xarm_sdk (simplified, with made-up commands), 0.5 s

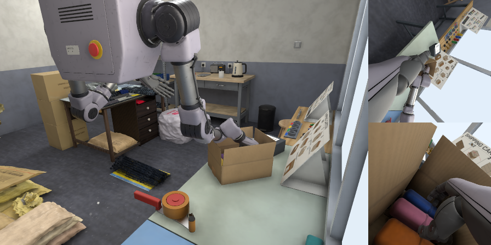R 530 -347 68, 6 -6 -100, 67 -74 8, 57, tips 15 17 124, 25 92 126, 5 87 126, -13 77 122, -34 77 109. L 462 82 469, -5 -96 27, -43 26 87, 29, tips 55 -104 74, 30 -143 97, 5 -153 102, -20 -147 95, -44 -122 85. Base. Camera -519 -530 646, 83 44 -35, 46 -89 -3
right.set_servo_cartesian([529.6, -346.7, 67.5, 175.3, -0.5, 42.3])
right.set_gripper_position(507)
right.move_thumb(15.3, 17.2, 124.2)
right.move_index(24.6, 91.9, 125.9)
right.move_middle(5.0, 87.1, 125.9)
right.move_ring(-13.5, 77.1, 121.7)
right.move_little(-34.4, 77.3, 109.4)
left.set_servo_cartesian([462.3, 82.0, 469.1, 73.0, -25.1, 4.2])
left.set_gripper_position(258)
left.move_thumb(55.5, -104.2, 74.1)
left.move_index(30.3, -143.5, 97.2)
left.move_middle(5.0, -153.2, 102.2)
left.move_ring(-20.3, -146.8, 95.4)
left.move_little(-44.2, -121.8, 85.4)
base.move(0.0, 0.0, 0.0)

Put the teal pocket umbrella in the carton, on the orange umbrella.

right.set_servo_cartesian([523.8, -346.1, 154.4, 176.9, 0.1, 42.3])
right.set_gripper_position(396)
right.move_thumb(15.2, 17.4, 124.2)
right.move_index(23.2, 77.0, 125.3)
right.move_middle(5.0, 78.0, 125.6)
right.move_ring(-13.7, 77.5, 121.7)
right.move_little(-34.4, 77.5, 109.4)
left.set_servo_cartesian([461.4, 82.1, 469.4, 73.0, -25.0, 4.2])
left.set_gripper_position(255)
left.move_thumb(55.6, -104.7, 74.3)
left.move_index(30.2, -143.5, 97.2)
left.move_middle(5.0, -153.0, 102.4)
left.move_ring(-20.3, -147.3, 94.9)
left.move_little(-44.5, -121.8, 85.4)
